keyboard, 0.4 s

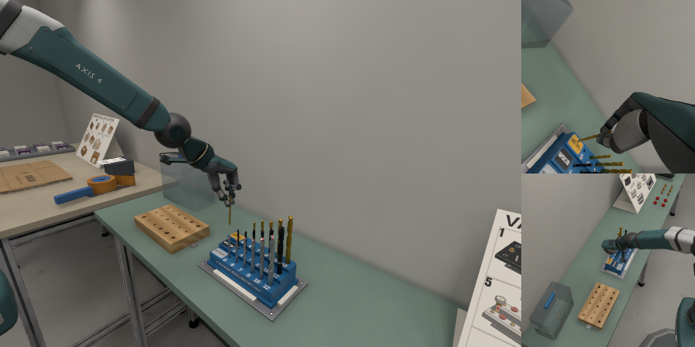R -75 289 608, 24 96 -11, 63 -7 77, 0, tips 15 38 124, 16 53 126, 6 43 66. Base. Camera 460, 1 33 94, 100 -2 0

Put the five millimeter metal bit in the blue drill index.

> d36 f22 s16 e3
